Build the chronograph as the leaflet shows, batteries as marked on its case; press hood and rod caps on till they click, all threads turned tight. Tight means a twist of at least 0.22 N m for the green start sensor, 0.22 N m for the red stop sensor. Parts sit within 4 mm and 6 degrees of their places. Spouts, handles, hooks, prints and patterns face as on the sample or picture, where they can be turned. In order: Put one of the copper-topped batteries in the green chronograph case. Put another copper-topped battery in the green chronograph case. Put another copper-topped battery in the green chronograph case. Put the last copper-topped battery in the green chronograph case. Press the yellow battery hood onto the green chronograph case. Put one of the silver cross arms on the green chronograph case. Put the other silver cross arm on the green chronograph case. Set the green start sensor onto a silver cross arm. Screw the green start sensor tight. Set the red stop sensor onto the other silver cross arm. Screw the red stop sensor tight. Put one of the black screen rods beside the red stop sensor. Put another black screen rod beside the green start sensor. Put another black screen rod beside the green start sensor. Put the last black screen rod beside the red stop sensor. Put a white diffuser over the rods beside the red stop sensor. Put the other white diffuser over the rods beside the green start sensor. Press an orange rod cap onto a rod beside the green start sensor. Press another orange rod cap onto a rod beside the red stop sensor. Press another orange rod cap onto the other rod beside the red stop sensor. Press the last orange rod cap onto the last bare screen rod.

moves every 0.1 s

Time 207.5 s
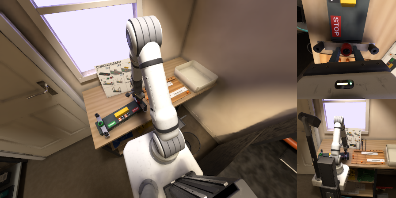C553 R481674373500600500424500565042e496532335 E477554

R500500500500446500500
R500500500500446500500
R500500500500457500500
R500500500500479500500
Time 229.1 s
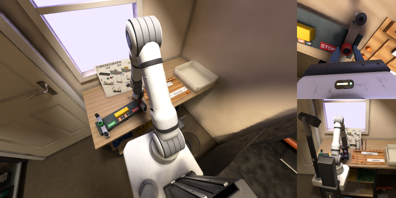C553 R481675373500600500535500594042e496533335 E477554

R500499500500445500500
R500500500500446500500
R500500500500446500500
R500500500500445500500
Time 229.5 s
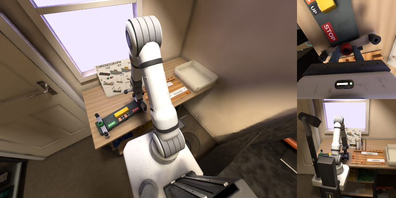C553 R481675373500600500457500590042e496532335 E477554

R501500500500445500500
R501500500500445500500
R500500500500446500500
R500499500500446500500
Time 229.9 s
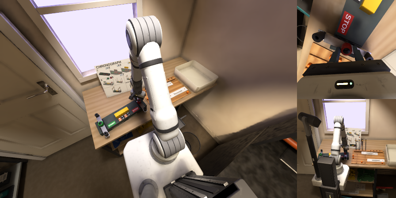C553 R481675373500600500405500530042e496532335 E477554

R500499500500457500500
R500500500500479500500
hold
hold
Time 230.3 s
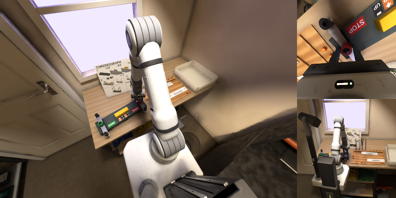C553 R481675373500600500400500491042e496532335 E477554

R500499500500500500460
R500499500500500500460
R500500500500500500461
hold
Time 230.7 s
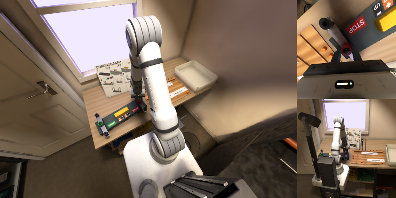C553 R481674373500600500400500491034e496532335 E477554

R500500500500511500500
R500500500500531500500
R500500500500545500500
R500500500500550500500
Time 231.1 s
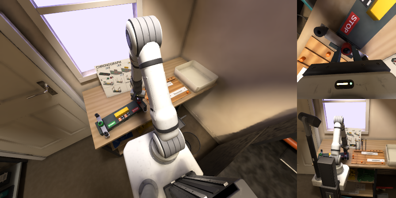C553 R481674373500600500402500521034e496532335 E477554

R500500500500550500500
R500500500500550500500
R500500500500550500500
R500500500500551500500
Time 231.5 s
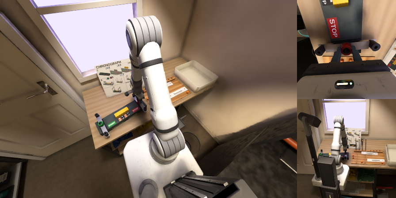C553 R481674373500600500450500587034e496532335 E477554

R500500500500551500500
R500500500500550500500
R500500500500550500500
R500500500500550500500
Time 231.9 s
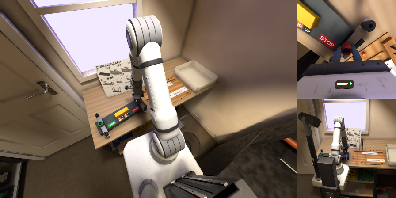C553 R481674373500600500523500597034e496532335 E477554

R500500500500550500500
R500500500500550500500
R500500500500550500500
R500500500500550499500
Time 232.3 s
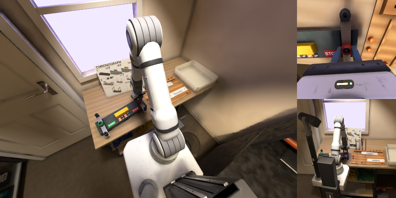C553 R481675373500600500583500556034e497532335 E477554

R500500500500550499500
R500500500500550499500
R500499500500550499500
R500499500500550499500
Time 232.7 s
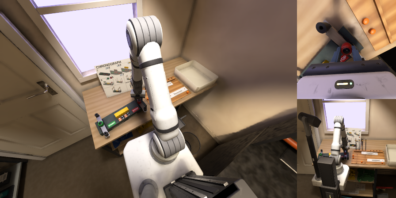C553 R481675373499600500599501485034e497532335 E477554

R500499500500539499500
R500499500500520499500
hold
hold
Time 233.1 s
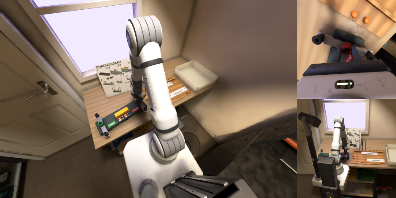C553 R481675373500600500588500453034e496532335 E477554

R500499500499503500511
hold
hold
hold
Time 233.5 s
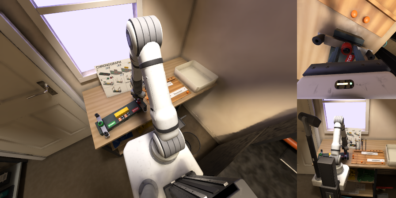C553 R481674373500600500587500451045e497532335 E477554

R500499500
R500492500
R501482501500500500480
R503472509
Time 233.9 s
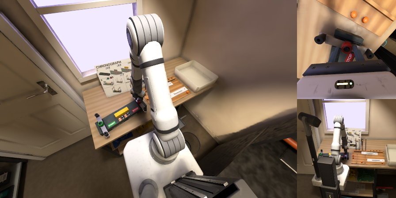C553 R481671373500600500587500451041e498530332 E477554

R506465520
R508463532
R510465539
R511466542500501499500
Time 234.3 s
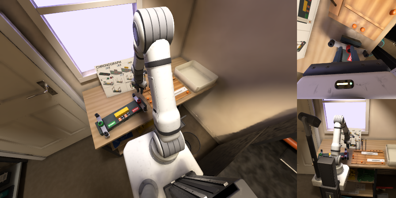C553 R483657384500600500587500451025e503526329 E477554

R511466542
R511465542499501499500
R511466542
R511467541
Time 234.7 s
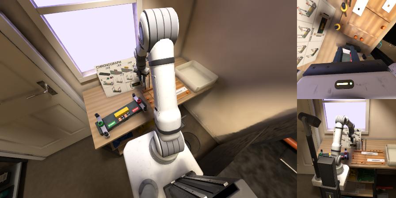C553 R489640404501600498586499449025e507528331 E477554

R510470538
R508478531500501500500
R505488522
R503500512
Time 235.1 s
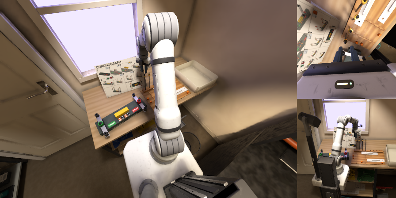C553 R493631417501600498586498449025e509531337 E477554

R501507505
R500508501
R500504500
hold
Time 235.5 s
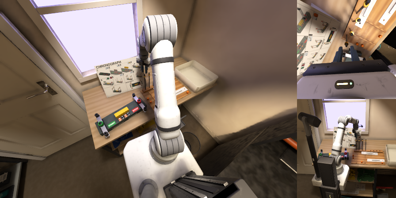C553 R493633419501600498586498449025e509532338 E477554

hold
R500500500
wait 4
R500501499
hold
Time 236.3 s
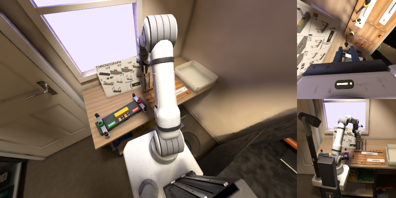C553 R493634419501600498586499449025e508532338 E477554

R500500500
hold
hold
R500505500
R501511500499500499500
